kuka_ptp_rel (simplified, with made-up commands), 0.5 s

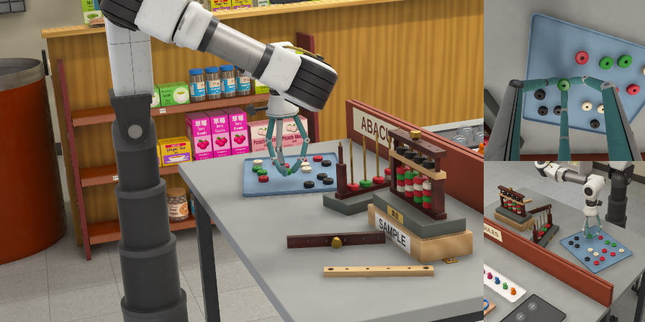R joints 60 17 -93 116 58 -92 38, 383 83 888, 0 0 -100, 47 88 0, 22, tips 0 -19 199, 14 9 199, -15 9 199. Torso joints 485. Base. Camera -75 -1769 1468, 18 95 -28, 98 -20 -8

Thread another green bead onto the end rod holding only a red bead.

PTP_REL {A1 6.60, A2 9.33, A3 7.44, A4 7.82, A5 10.30, A6 -4.04, A7 -3.39}
GRIP(7.4)
SET_thumb({thumb_x 0.0, thumb_y -2.8, thumb_z 1.1})
SET_index({index_x 3.0, index_y 1.2, index_z 1.8})
SET_middle({middle_x -3.2, middle_y 2.3, middle_z 2.0})
